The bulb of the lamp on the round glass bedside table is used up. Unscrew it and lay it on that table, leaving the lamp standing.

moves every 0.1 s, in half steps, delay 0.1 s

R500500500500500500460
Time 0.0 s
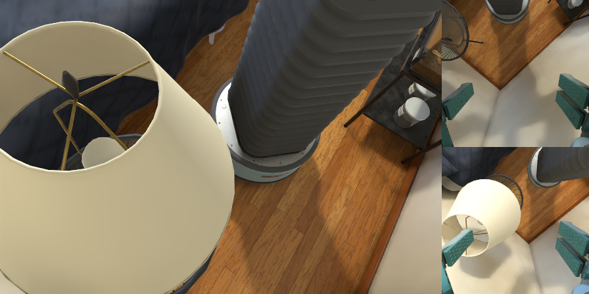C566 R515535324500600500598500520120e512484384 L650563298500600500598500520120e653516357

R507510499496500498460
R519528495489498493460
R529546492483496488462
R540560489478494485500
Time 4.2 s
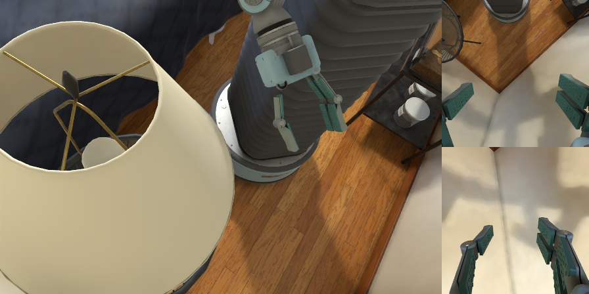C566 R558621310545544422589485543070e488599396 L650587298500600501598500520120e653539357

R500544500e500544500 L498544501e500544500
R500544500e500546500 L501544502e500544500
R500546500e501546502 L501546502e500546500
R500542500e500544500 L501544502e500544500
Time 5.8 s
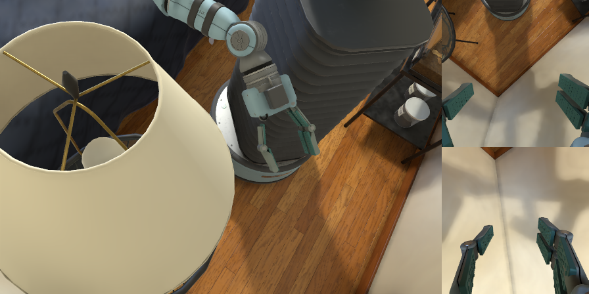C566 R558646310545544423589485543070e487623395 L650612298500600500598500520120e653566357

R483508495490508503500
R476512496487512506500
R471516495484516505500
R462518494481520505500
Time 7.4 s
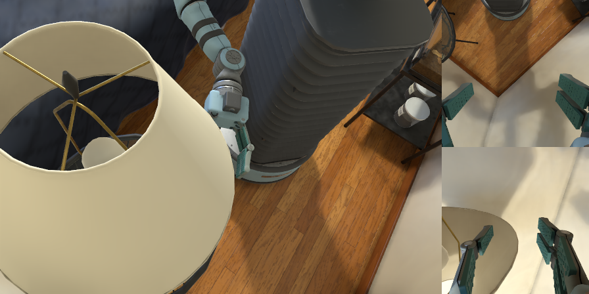C566 R524653306491496400598517490070e503645416 L650613298500600500598500520120e653566357

R435484496470528514500
R432480495466530515500
R428474493463532514500
R427466492461532516500
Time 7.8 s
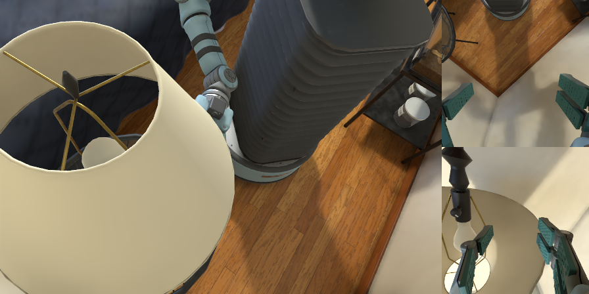C566 R510649305473473408592522467070e509650413 L650613298500600500598500520120e653566357

R427460489463530514500
R432454488466526512500
R437450489471524508500
R447452488474520506500
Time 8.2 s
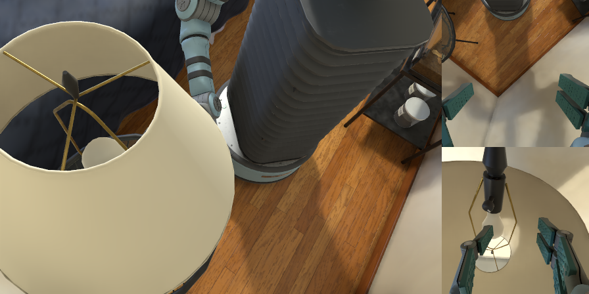C566 R495641302461446425581520444070e512652402 L650613298500600500598500520120e653566357

R457456491480516503500
R473472496488512502500
hold
R498498501499502498500
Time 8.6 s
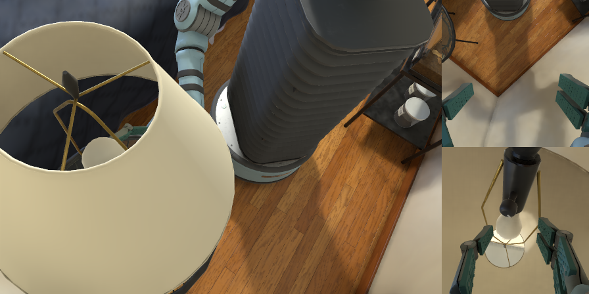C566 R486633300456435438573514433070e512651393 L650613298500600500598500520120e653566357

hold
R498496501499500498496
R498482501499502498500
R498466501500506500500
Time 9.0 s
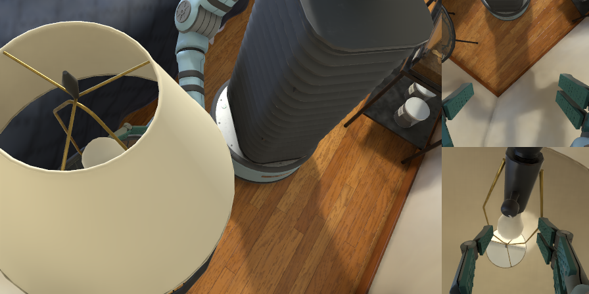C566 R486633301455434439573513433069e512651393 L650613298500600500598500520120e653566357

R494468499503508498500
R490474497505508496500
R492480496506508495500
R493484495506508495500
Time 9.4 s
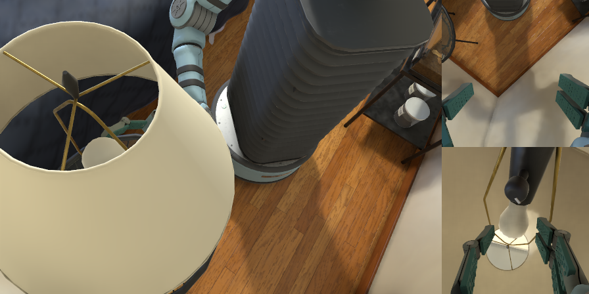C566 R485626300451437440570513430066e508649393 L650613298500600500598500520120e653566357

R490478487503508498500
R484470480500508500500
R483472478500506500500
R483480482500506500500
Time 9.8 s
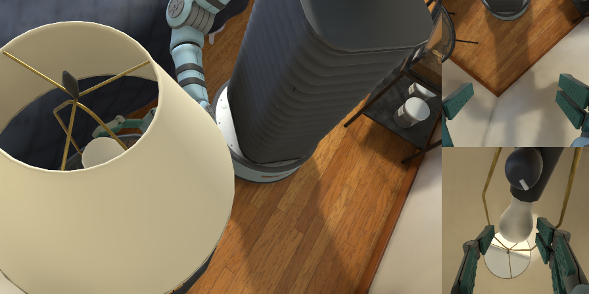C566 R482621297446439442565514426066e507647390 L650613298500600500598500520120e653566357

R491488492
hold
hold
hold
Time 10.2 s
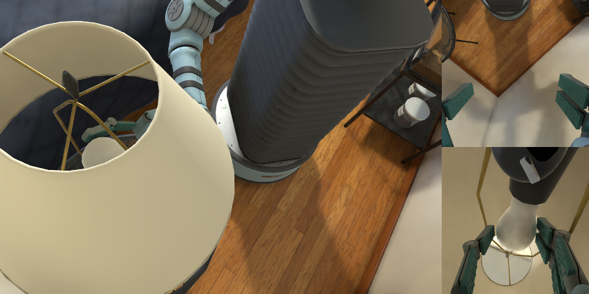C566 R480619295445439443563514424066e507646387 L650613298500600500598500520120e653566357

hold
R500500500500500500489
hold
R500498500
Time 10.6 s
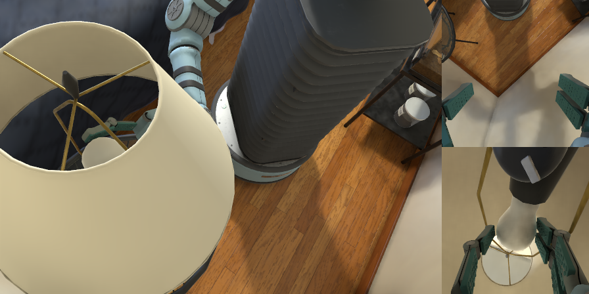C566 R480619295445439443563514424061e507646388 L650613298500600500598500520120e653566357

R500498500
R500498500500496500500
R498498501500488500496
R498498501500480500500
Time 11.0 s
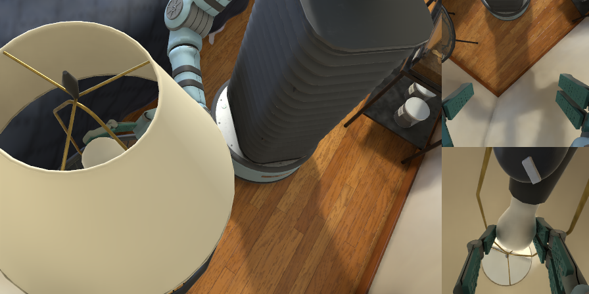C566 R480619295446439441565514426059e506646388 L650613298500600500598500520120e653566357

R498498501500474500500
R498498501500468500500
R497498502500460500500
R496498501501458502500
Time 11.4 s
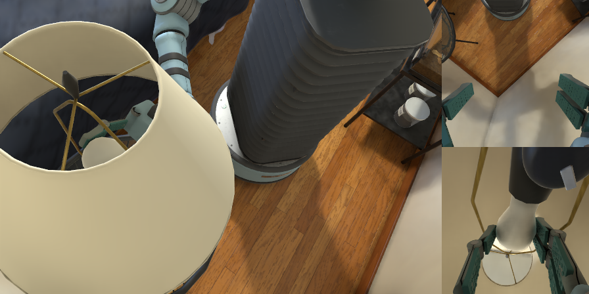C566 R480619295460439431580513442059e499641393 L650613298500600500598500520120e653566357

R496498501501456502500
R496500501501458502500
R497500500501462502500
R497500500501472502500
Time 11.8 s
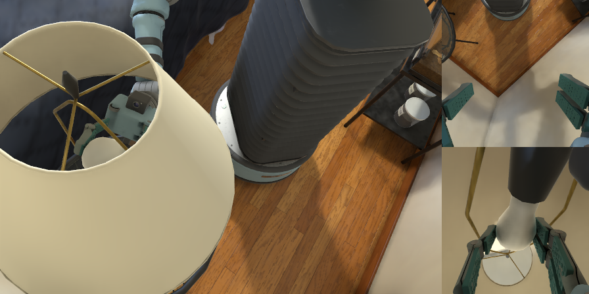C566 R479618296485439422595513472058e491630396 L650613298500600500598500520120e653566357

R500500500501486502500
R500500500
hold
hold
R500500500500500503510
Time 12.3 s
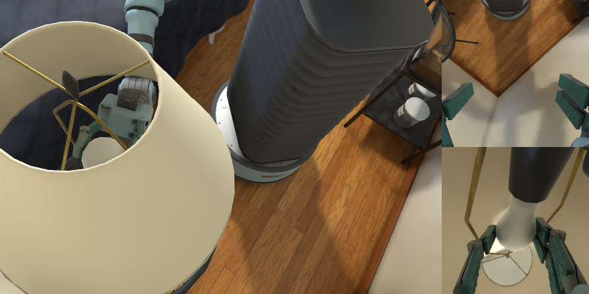C566 R479618296493440421597513482058e489628396 L650613298500600500598500520120e653566357

R500500500500500503508
hold
hold
R500500500500514500500
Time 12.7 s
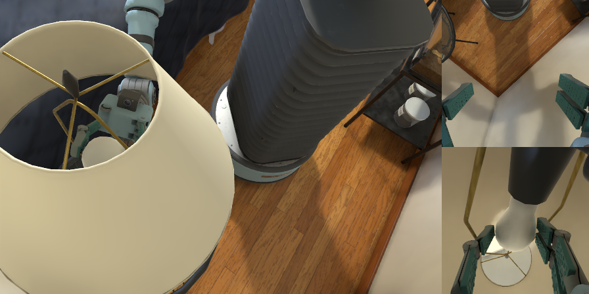C566 R479618295494439421597514481067e489628395 L650613298500600500598500520120e653566357

R502498499500538500500
R504498499500558500500
R507500499500568500500
R507500499500568500500
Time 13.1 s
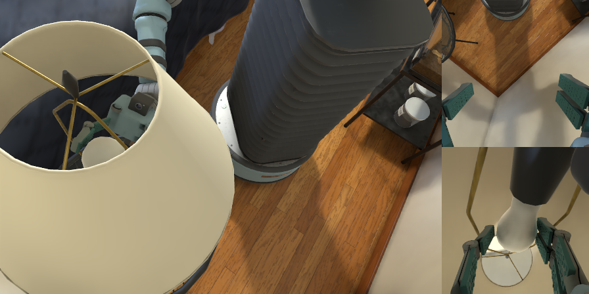C566 R479618295474439425590514458067e493633395 L650613298500600500598500520120e653566357

R506498498500560500500
R503500498501542502500
R502500499501518502500
hold
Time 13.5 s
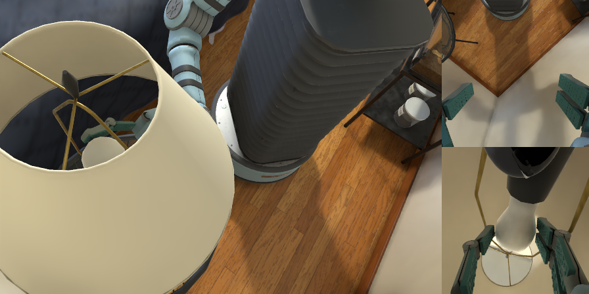C566 R480618295444439443563513424066e507647387 L651613298500600500598500520120e653566357

R498500501
L500500500
hold
hold
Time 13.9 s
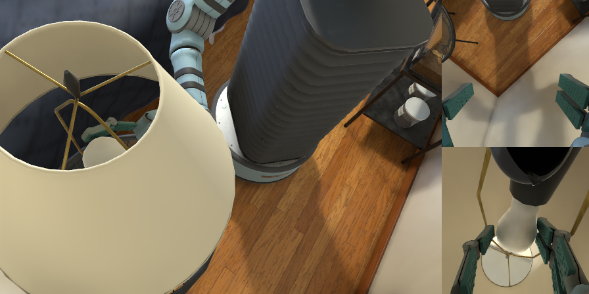C566 R480618295444439444562514423067e508647387 L650613298500600500598500520120e653566357

R501500502500500500489
hold
R500500500
R500498500
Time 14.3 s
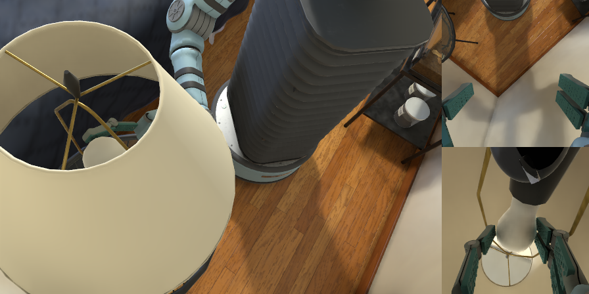C566 R480619295444439444562514423059e508647387 L650613298500600500598500520120e653566357

R498498501500492500500
R498498501500478500496
R497498502500462500500
R497498502500452500500
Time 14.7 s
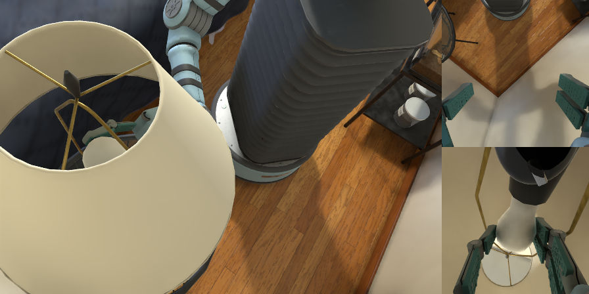C566 R480618295448439440568514428058e505645389 L650613298500600500598500520120e653566357

R496498501500448500500
R494498502500448503500
R496498501500452503500
R496498501501458502500
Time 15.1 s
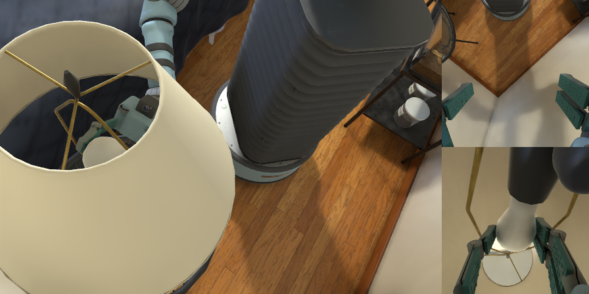C566 R479618295475439425591513460058e493633395 L650613298500600500598500520120e653566357

R496500501501472502500
hold
hold
R498500501501500502500
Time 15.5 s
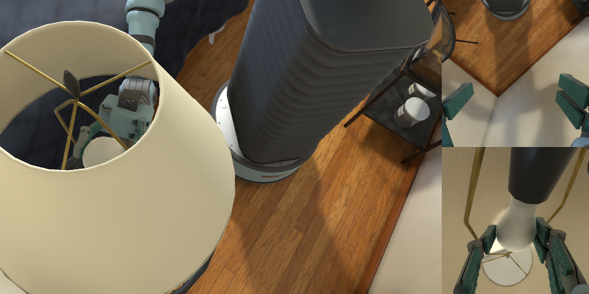C566 R479618295493439421597513481058e490628395 L651613298500600500598500520120e653566357

hold
hold
R500500500501502502510
R500500500501502502508
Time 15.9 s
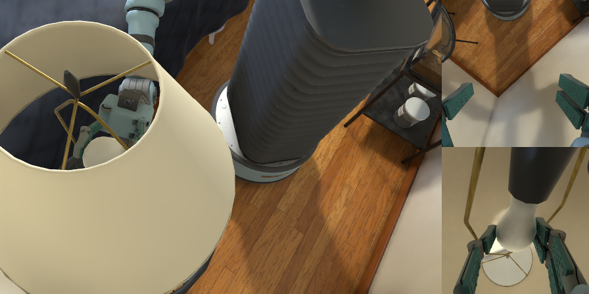C566 R479618295493439421597513481058e489628395 L650613298500600500598500520120e653566357

hold
R498500501
R498498501498512501500
R501498502498536501500
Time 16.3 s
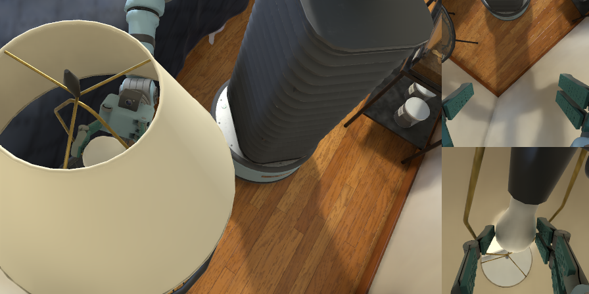C566 R479618295492440421597514480066e489628396 L650613298500600500598500520120e653566357

R503500500500558500500
R507500499500568500500
R507500499500568500500
R506500498501560502500
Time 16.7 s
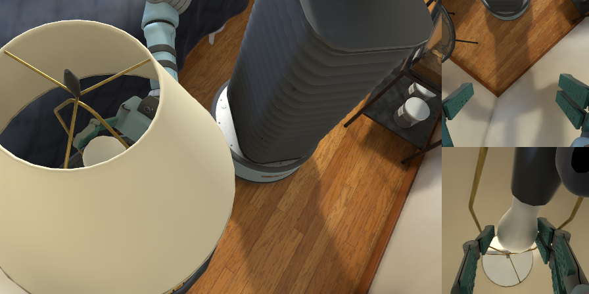C566 R479618295463439430583513445066e496638394 L650613298500600500598500520120e653566357

R503500498503542500500
hold
R500500500500504500500
hold
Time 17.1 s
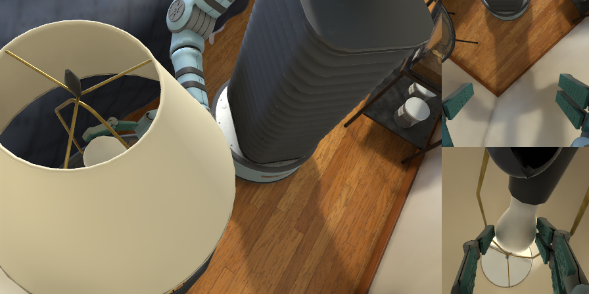C566 R480618295443440444562514423066e508647387 L650613298500600500598500520120e653566357

hold
R501498502500498500489
hold
hold
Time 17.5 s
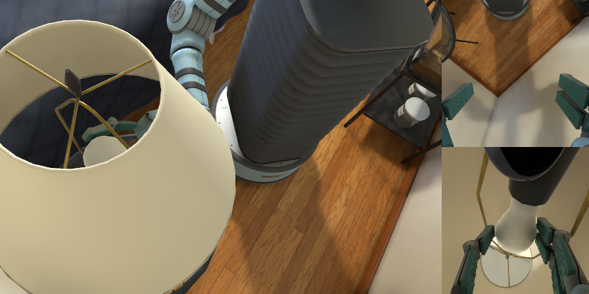C566 R480618295443440444562514422066e508647387 L650613298500600500598500520120e653566357

R500500500
R500500500500492500500
R498500501500476500500
R498500501500462500500
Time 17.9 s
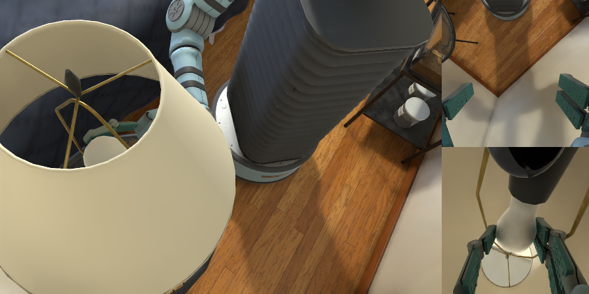C566 R480618295445440443564514424058e507646388 L650613298500600500598500520120e653566357

R497500502501452502500
R497500502501448502500
R496500501501448502500
R496500501501452502500
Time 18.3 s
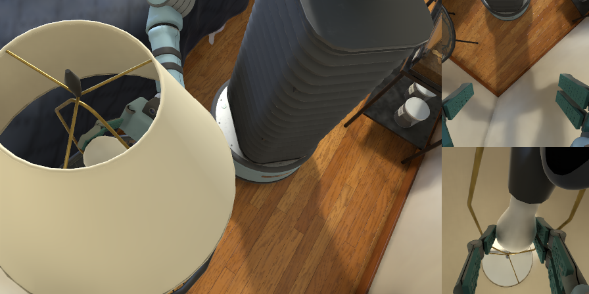C566 R480618295468439427586513451058e495636395 L650613298500600500598500520120e653566357

R496500501501460502500
R497502500501472502500
R497502500501488502500
hold
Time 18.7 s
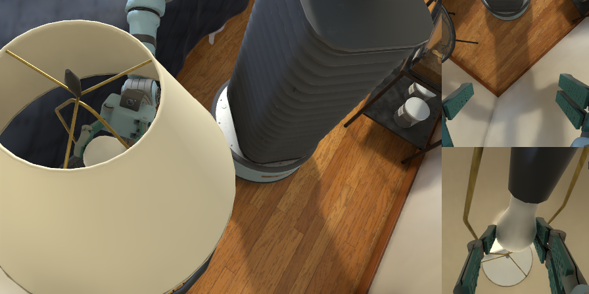C566 R479618296492439421597513480058e489628395 L650613298500600500598500520120e653566357

hold
hold
R500502500501500502510
R500502500501500502508
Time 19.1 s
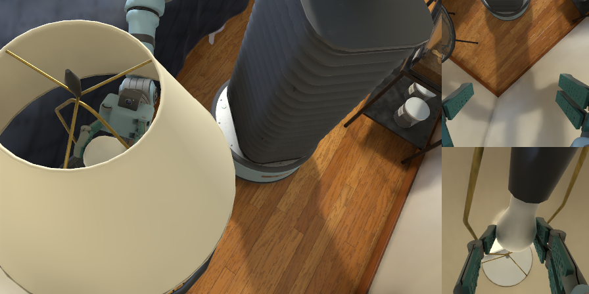C566 R479618296493439421597513481058e489628395 L651613298500600500598500520120e653566357

hold
hold
R498498501500514500500
R501498502500538500500
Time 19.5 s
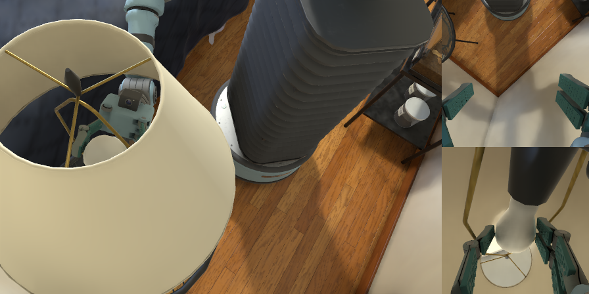C566 R479618296492440421597514480066e489628396 L650613298500600500598500520120e653566357

R504500502500558500500
R506500501500568500500
R506498498500566500500
R506500498501558502500
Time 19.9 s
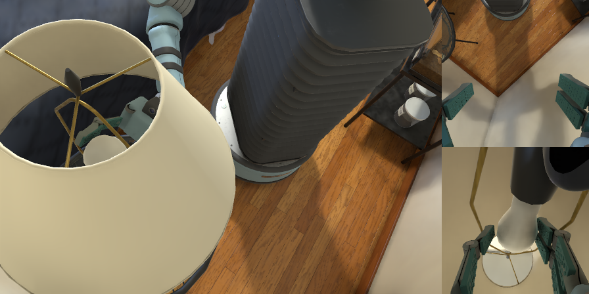C566 R480618296459439432579513441066e496637394 L650613298500600500598500520120e653566357

R504500499501544502500
R502500499
hold
hold
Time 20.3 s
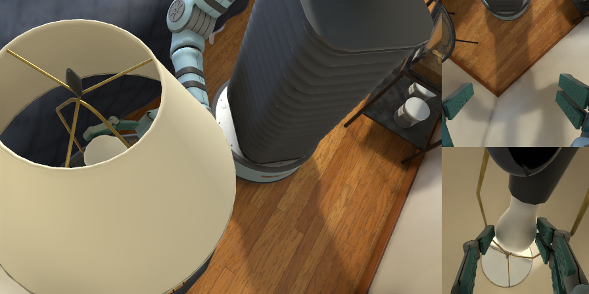C566 R480618295443440444562514422066e508647387 L650613298500600500598500520120e653566357

hold
R501500502500500500489
hold
hold
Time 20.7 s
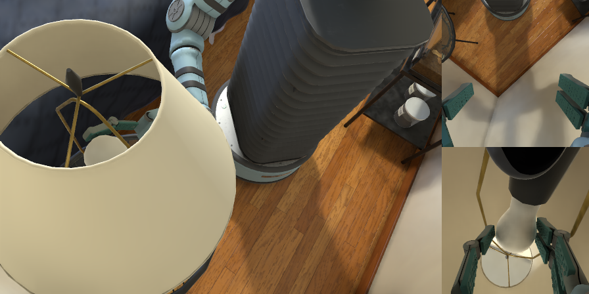C566 R480618295443440444562514423061e507647387 L650613298500600500598500520120e653566357

R500498500
R500498500500492500500
R498498501500476500496
R498498501500462500500
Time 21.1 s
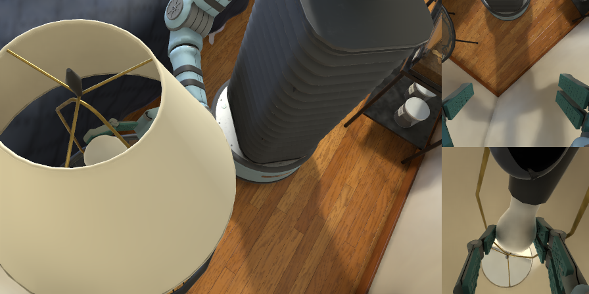C566 R480618295446440441566514426058e507646388 L650613298500600500598500520120e653566357

R497498502498452501500
R497498502500448503500
R496498501501448502500
R496500501501452502500
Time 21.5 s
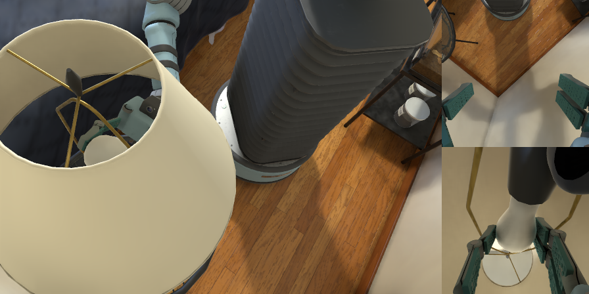C566 R480618296471439426588513455058e495636395 L650613298500600500598500520120e653566357

R496500501501458502500
R497500500502472503500
R497500500501488502500
hold
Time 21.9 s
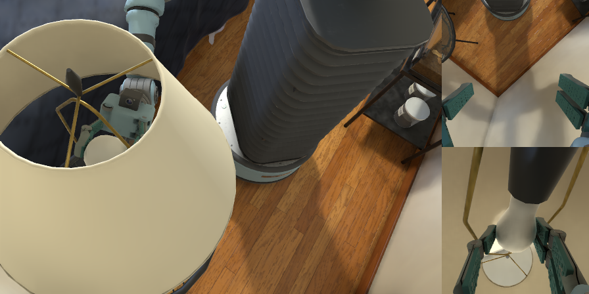C566 R479618296493439421597513482058e489628396 L650613298500600500598500520120e653566357

hold
R498500501501502502500
hold
hold
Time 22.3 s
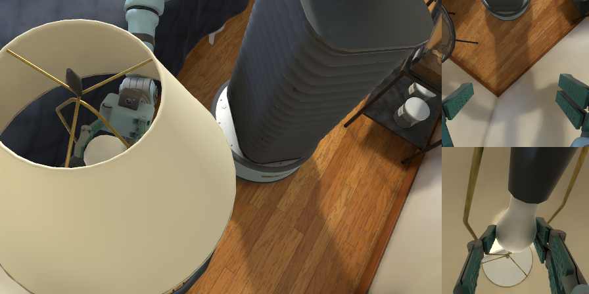C566 R479618296493439421597513481058e489627396 L650613298500600500598500520120e653566357

R498500501501500502510
R498500501501500502508
hold
hold
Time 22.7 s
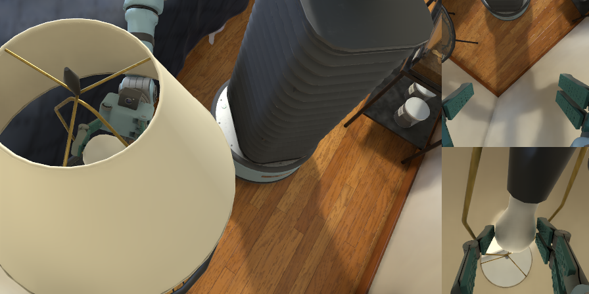C566 R479618296493440420597513482066e489627396 L650613298500600500598500520120e653566357

R500500500498514501500
R500500500498538501500
R503500500500558500500
R506500501500570500500
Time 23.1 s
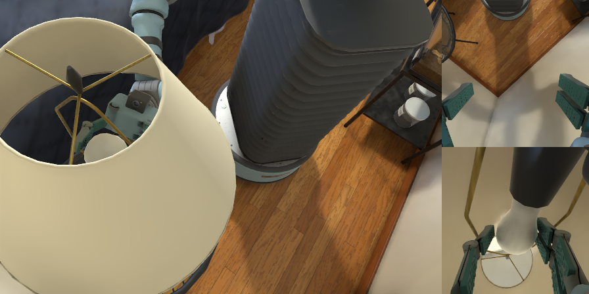C566 R479618296479439424592514463066e490630396 L650613298500600500598500520120e653566357

R507498499500568500500
R506500498501558502500
R504500499501540502500
R502500499501518502500
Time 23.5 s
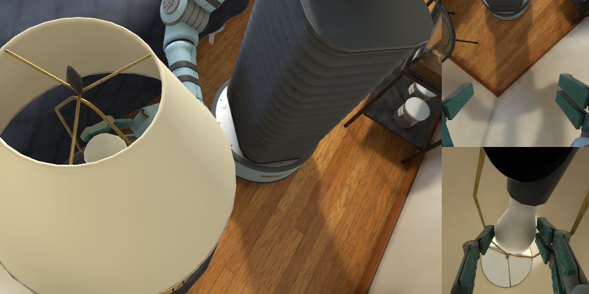C566 R480618295446439442565513426066e504645390 L651613298500600500598500520120e653566357

R500500500500504500500
R500500500500500500500
hold
R503498500
R507498505
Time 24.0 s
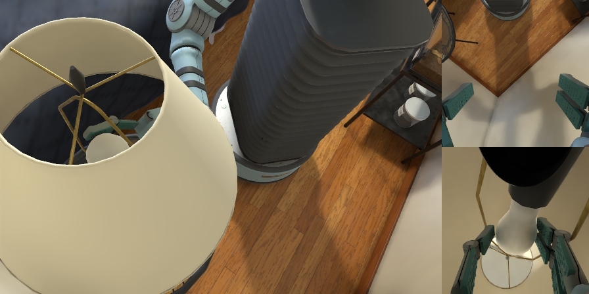C566 R480618295443439444562513423066e507647387 L650613298500600500598500520120e653566357

hold
R504500505
hold
hold
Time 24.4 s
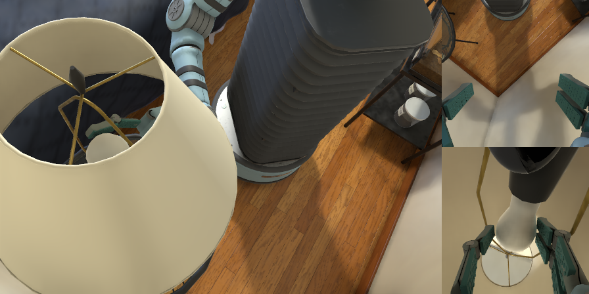C566 R481618296444439444562514423067e507647388 L650613298500600500598500520120e653566357

hold
R500498500500500500489
hold
hold
hold
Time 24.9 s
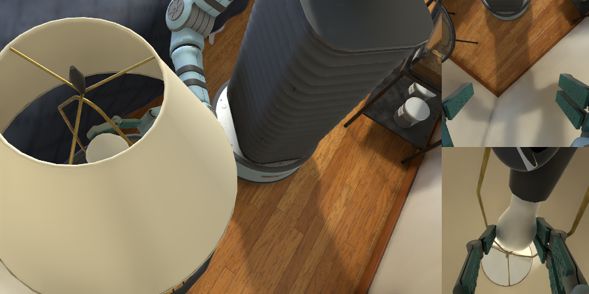C566 R481618296444439444562514423059e507647388 L650613298500600500598500520120e653566357

R498500501500492500500
R498500501500476500496
R497500502500462500500
R495500504500452500500
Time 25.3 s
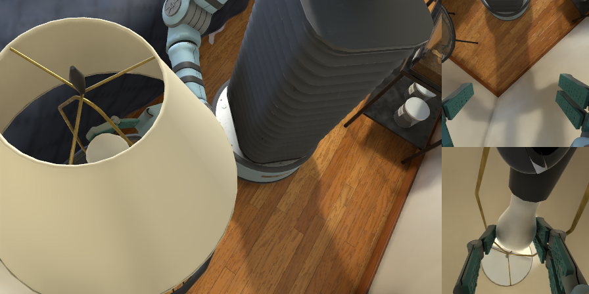C566 R481618296449439439568514428059e504645391 L650613298500600500598500520120e653566357

R495500504501448502500
R496500501501446502500
R496500501501452502500
R496500501501460502500
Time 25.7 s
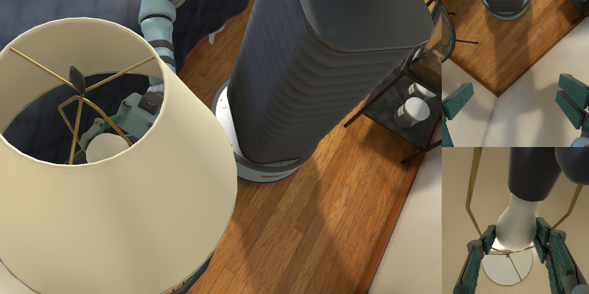C566 R480618297476439424591513461058e491632397 L650613298500600500598500520120e653566357

R498500501501474502500
R498500501501488502500
hold
hold
